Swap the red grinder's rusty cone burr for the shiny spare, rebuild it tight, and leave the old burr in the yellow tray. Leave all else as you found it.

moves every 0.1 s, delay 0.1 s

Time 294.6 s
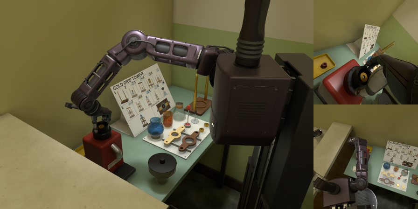C530 R445653469500600500536500593058t512504605i520574606m504574605r492536547l482535542e485568468

R502499499500448500500r500498506l500499503e511487526
R502500499500444500500r500500504l500500505e517494541
R502500498500443500500r500500502e523508555
R501500499500442500500r500500502e529519561
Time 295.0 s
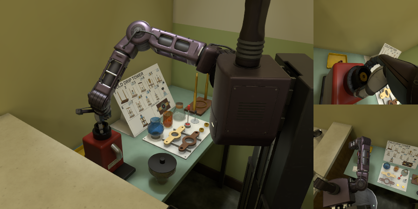C530 R446653469500600500472500596064t513501605i520577606m505578605r492534552l482533547e490563477

R500500499499443500500e535527561
R500499499499443501500r500500502e542531559
R501499500500444501500l501500501e543530550
R501499501500446501500r500500501e539523538
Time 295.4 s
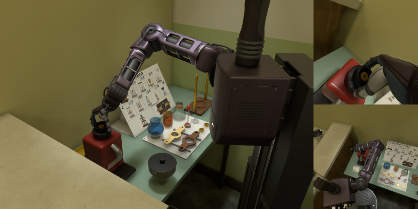C530 R446653468501600499412501547064t513501605i520577606m505578605r492534554l482533549e503572500

R500500501500447500500e529514525
R499499500499455501500
R499499500499465501500
R500500500500472500500
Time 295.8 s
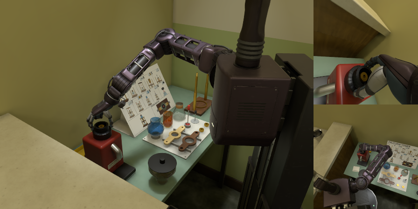C530 R446653468501600500402501478064t513501605i520577606m505578605r492534555l483533550e514578511

R500499500500474500500e497492497
R499499500500473500500e502509502
R500500499500470501500e505528506
R501500499500468500500
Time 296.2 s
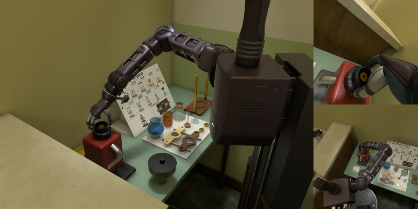C530 R445653469500600500417501444064t513501605i520577606m505578605r492534555l483533550e514575510

R502500500500466500500
R501499498500458500500
R501499498500450500500
R500499498499444501500e469515470
